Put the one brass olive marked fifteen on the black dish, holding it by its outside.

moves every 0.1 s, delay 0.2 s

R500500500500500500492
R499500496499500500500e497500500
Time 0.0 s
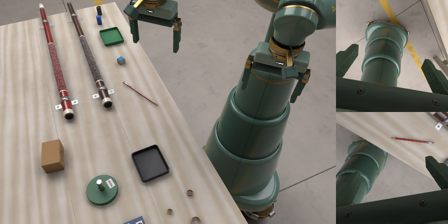C549 R492619417501600500407501537110e540581468 L563627378500600499407500537110e629579406

R496499490498501501485e495501496
R491498479496502502500e495501485
R486498468495502503492e492501476
R481497457494502503500e488500469
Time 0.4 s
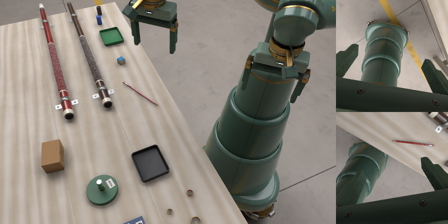C549 R491619414500600498407501538095e539581467 L563627378500600499407500537110e629579406

R478497451493502504492e489499462
R477496447492503505500e492496458
R477496447491504505492e495494458
R477495446490504505500e495491458
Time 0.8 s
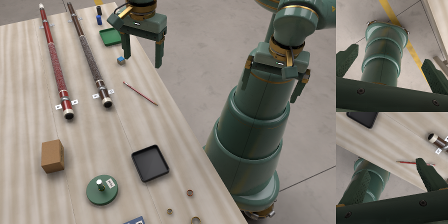C549 R483618396495599490409500541080e534581455 L563627378500600499407500537110e629579406

R476496447490503505493e494489460
R476495446490503505500e493487463
R477495446490503506492e491485465
R477495447491503506500e489484467
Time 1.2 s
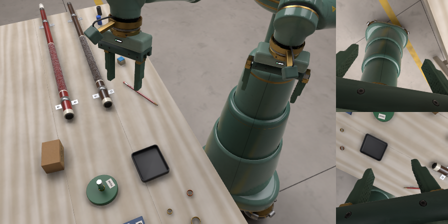C549 R473617374488597478411500545065e531578437 L563627378500600499407500537110e629579406

R478496450491503505493e487483469
R480496455491503504500e487484473
R484496463492503504492e490486479
R488496473494503504500e493489485
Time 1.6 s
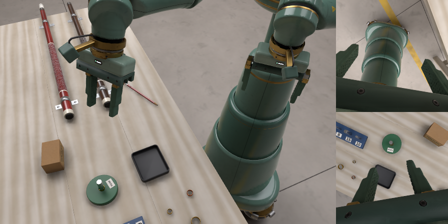C549 R464616352481592467413500549050e526571423 L563627378500600499407500537110e629579406

R492497482495502503500
R495498490
hold
hold
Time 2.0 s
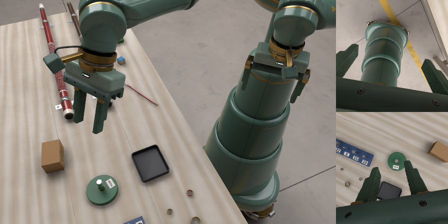C549 R459615341476589461415500552042e522566416 L563627378500600499407500537110e629579406

hold
hold
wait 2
R500504500e505501496 L500503500e500504500
R500509500e510504491 L500509500e500509500
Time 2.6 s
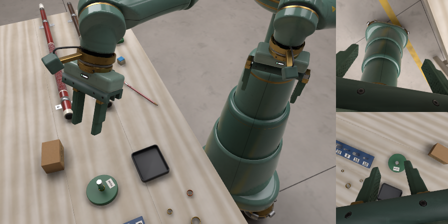C549 R459614341476588460415500552042e522565415 L563627378500600499407500537110e629579406

R501515500e512508488 L501515500e500516501
R500519500e511512489 L501520500e500520500
R500526501e509515490 L500525501e501522499
R500528500e507516492 L500528501e501522498
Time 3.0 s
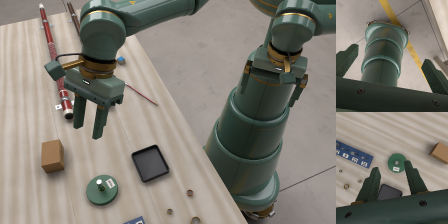C549 R459619341476588460415500552042e525567412 L563632378500600499407500537110e629583406

R500525500e505517494 L500525500e501522499
R500521500e505518495 L500522500e500522500
R500521501e505518495 L500520500e500522500
R500522501e504519495 L500521501e500522500
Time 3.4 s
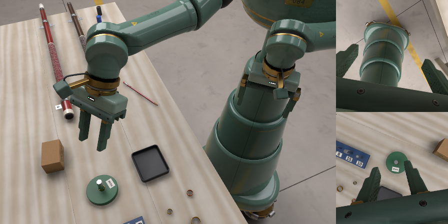C549 R459630341476588460415500552042e527573409 L563643378500600499407500537110e630592406

R500521500e504519495 L500522500e500522500
R500520500e504519496 L500521500e500522500
R500520500e503519496 L500520500e500522500
R500522501e503519496 L500521500e500522500
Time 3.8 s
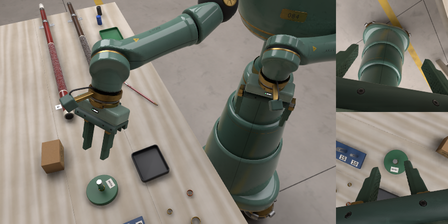C549 R459639341476588460414500552042e529581407 L563652378500600499407500537110e630601406

R501522500e503519496 L501522500e500522500
R501520500e504519495 L501520500e500522500
R500520500e504519495 L500521501e500522500
R500522501e503519495 L500522501e500523500
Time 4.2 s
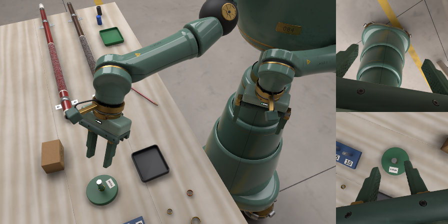C549 R459648341476588460414500552042e530589405 L563661378500600499407500537110e630610406

R500521500e503518494 L500521500e500522500
R500518500e504517494 L500518500e499522501
R500512500e505514493 L500513500e498520502
R500506501e504507494 Le499512501
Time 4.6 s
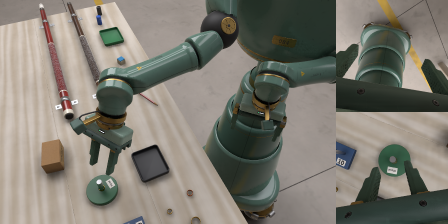C549 R459657341476588460415500552042e531597403 L563670378500600499407500537110e630620406

Re502500497
hold
hold
hold
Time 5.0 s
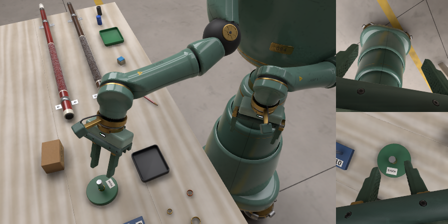C549 R459659341476588460414500552042e533600400 L563672378499600499407500537110e629625406

R499504497
R497509494e490505504
R494517491e482507507
R493524491500500500495
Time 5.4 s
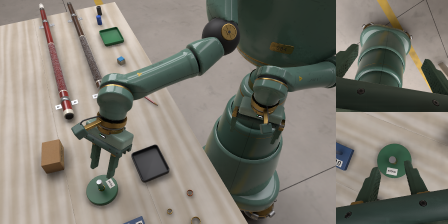C549 R458661340476588460415500552042e532600400 L563672378500600499407500537110e629625406

R493524491
R496520493499500500495
R498516496
R499512498499500500495
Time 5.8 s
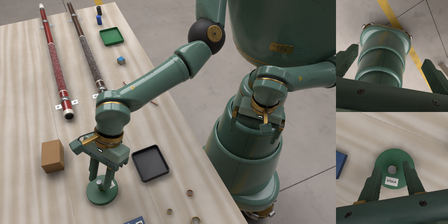C549 R456670336476589460415500552031e524602402 L563672378500600499407500537110e629625406

R499508500
R500506500
R500504500
hold
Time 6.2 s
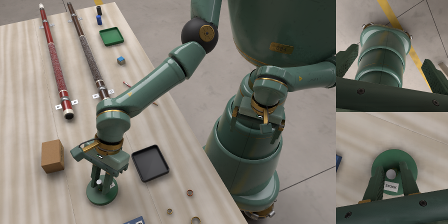C549 R455675336476588460414500552027e520601403 L563672378500600499407500537110e629625406

hold
R500499501500500500488
hold
hold
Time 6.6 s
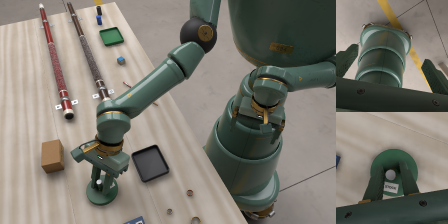C549 R455675335476588460415501552027e519601403 L563672378500600499407500537110e629625406

hold
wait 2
Re498503503
R500499500e495507508
Re493510512
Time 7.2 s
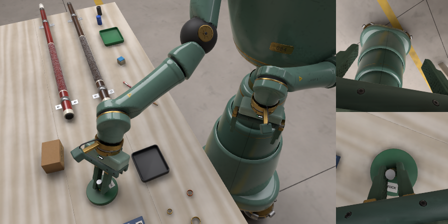C549 R455675336476588460415501552016e519601403 L563672378500600499407500537110e629625406

Re492511514
R500500500e490511514
Re489509514
Re488507513
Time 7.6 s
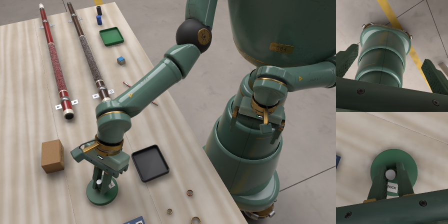C549 R455675336476588460415500552016e516605407 L563672378500600499407500537110e629625406

R501499499e487506513
Re487505513
R501495500
R501490500
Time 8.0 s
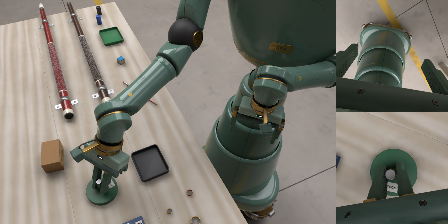C549 R455675336476588460415500552016e512608413 L563672378500600499407500537110e629625406

R500485500
R500482500
R500480500
R501480501
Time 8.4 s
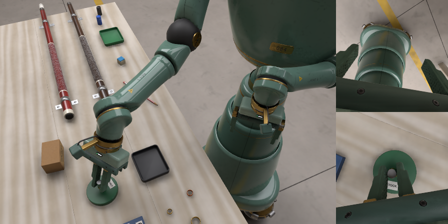C549 R455671335476588460415500552016e510610415 L563672378500600499407500537110e629625406

R505481504
R512482508
R524487516
R535493523e527521527
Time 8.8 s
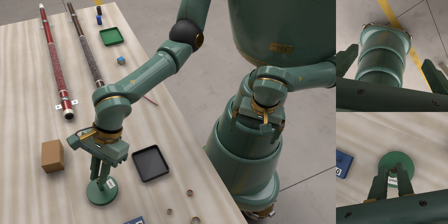C549 R457663337476588460415501552016e512611416 L563672378500600499407500537110e629625406

R542498528e532522532
R544501531e535519533
R542509529e534515532
R538517526e523512535
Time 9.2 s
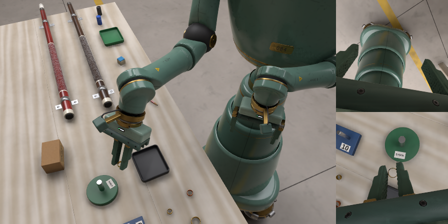C549 R471660346476588459415501552016e523619426 L563672378500600499407500537110e629625406

R529523520e512509531
R519524514e506506523
R512520508e502503515
R507514504e499502510
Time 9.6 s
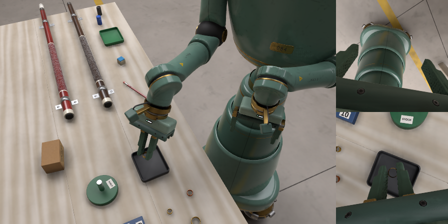C549 R485667356476588460415500552016e533624440 L563672378500600499407500537110e629625406

R503507502e498501505
hold
hold
R500505500
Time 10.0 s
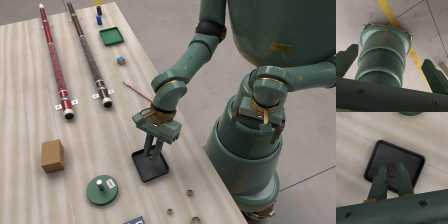C549 R488672358476588460415500552016e533625444 L563672378500600499407500537110e629625406

R500509500
R500511500
R500511500
R500509500
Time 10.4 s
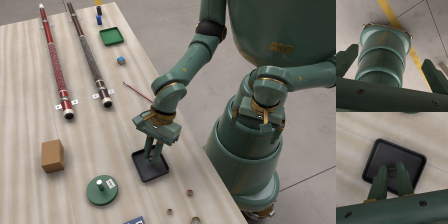C549 R488674358476588460415501552016e533625444 L563672378500600499407500537110e629625406

R500506500500500501500
hold
R501501501
hold
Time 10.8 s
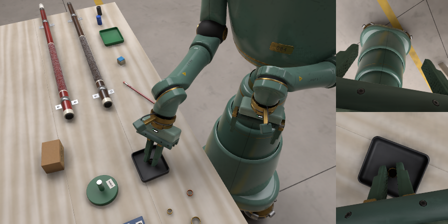C549 R488678358476588460415500552016e534625444 L563672378500600499407500537110e629625406

hold
R500500500500500500518
hold
hold
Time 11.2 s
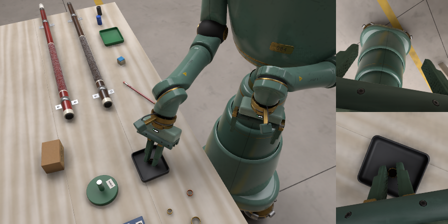C549 R488678358475588460415500552016e534625444 L563672378500600499407500537110e629625406

hold
R500498500
R500493500
R501485501e496501503
R502473503
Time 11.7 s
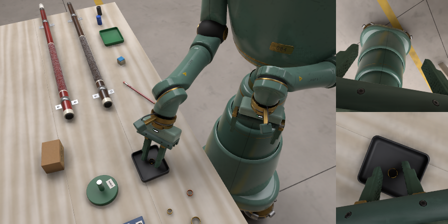C549 R488678358475588460415500552034e534625444 L563672378500600499407500537110e629625406

R503464506
R506463509
R506467510e498501507
R505476508e499501505
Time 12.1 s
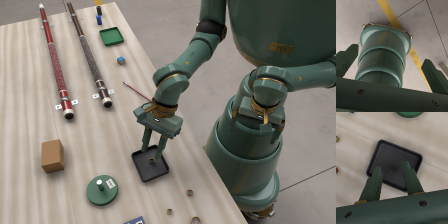C549 R489666359475588460415500552034e534626446 L563672378500600499407500537110e629625406

R504485506e503500501
R502493503e504500499
Re502499499
hold
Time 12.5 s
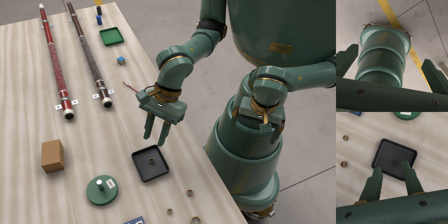C549 R491657362475588460415500552034e534626448 L563672378500600499407500537110e629625406

hold
hold
hold
hold
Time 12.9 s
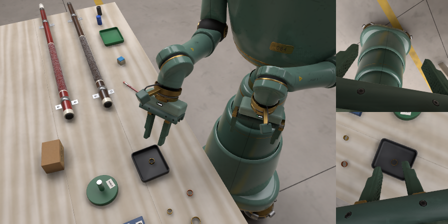C549 R491657362475588460415500552034e535626448 L563672378500600499407500537110e629625406

hold
hold
hold
hold
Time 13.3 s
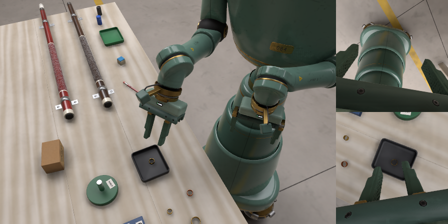C549 R491657362475588460415500552034e535626448 L563672378500600499407500537110e629625406

hold
hold
hold
hold
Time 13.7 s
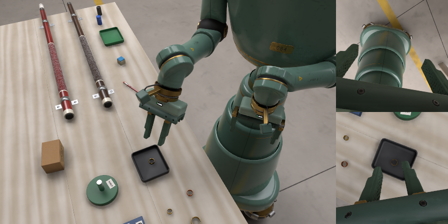C549 R491657362475588460415500552034e535626448 L563672378500600499407500537110e629625406

done
